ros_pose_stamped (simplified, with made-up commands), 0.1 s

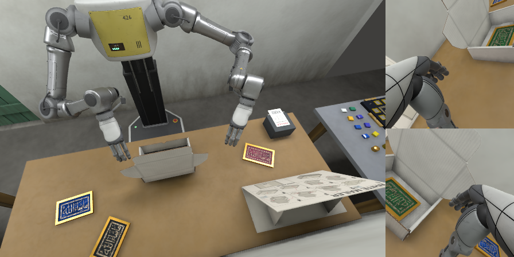R 565 -72 151, 6 1 -100, 98 20 6, 104, tips 9 -11 133, 25 113 135, 7 113 135, -11 113 131. L 586 430 146, 4 -3 -100, -83 56 -5, 104, tips 8 18 129, 25 -120 131, 6 -118 133, -11 -118 129. Base. Camera 1005 153 877, -54 11 -83, 20 98 0
right_pose: {position: {x: 0.5654, y: -0.0719, z: 0.1514}, orientation: {x: 0.631, y: 0.775, z: 0.026, w: 0.020}}
right_gripper: {position: 0.1037}
right_thumb: {thumb_x: 0.0087, thumb_y: -0.0107, thumb_z: 0.1328}
right_index: {index_x: 0.0253, index_y: 0.1128, index_z: 0.1346}
right_middle: {middle_x: 0.0068, middle_y: 0.1132, middle_z: 0.1351}
right_ring: {ring_x: -0.0110, ring_y: 0.1134, ring_z: 0.1312}
left_pose: {position: {x: 0.5856, y: 0.4295, z: 0.1457}, orientation: {x: -0.467, y: 0.884, z: -0.024, w: 0.009}}
left_gripper: {position: 0.1037}
left_thumb: {thumb_x: 0.0078, thumb_y: 0.0180, thumb_z: 0.1294}
left_index: {index_x: 0.0250, index_y: -0.1197, index_z: 0.1309}
left_middle: {middle_x: 0.0065, middle_y: -0.1183, middle_z: 0.1325}
left_ring: {ring_x: -0.0113, ring_y: -0.1184, ring_z: 0.1286}
base: {forward: 0.0000, left: 0.0000, turn_left: 0.000}

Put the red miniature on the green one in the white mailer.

right_pose: {position: {x: 0.5565, y: -0.1147, z: 0.1577}, orientation: {x: 0.614, y: 0.788, z: 0.029, w: 0.021}}
right_thumb: {thumb_x: 0.0084, thumb_y: -0.0108, thumb_z: 0.1323}
right_index: {index_x: 0.0253, index_y: 0.1130, index_z: 0.1352}
right_ring: {ring_x: -0.0110, ring_y: 0.1141, ring_z: 0.1308}
left_pose: {position: {x: 0.6119, y: 0.4749, z: 0.1403}, orientation: {x: -0.486, y: 0.874, z: -0.015, w: 0.010}}
left_thumb: {thumb_x: 0.0078, thumb_y: 0.0150, thumb_z: 0.1304}
left_index: {index_x: 0.0250, index_y: -0.1147, index_z: 0.1339}
left_middle: {middle_x: 0.0065, middle_y: -0.1160, middle_z: 0.1339}
left_ring: {ring_x: -0.0113, ring_y: -0.1160, ring_z: 0.1302}
base: {forward: 0.0000, left: -0.0001, turn_left: 0.000}
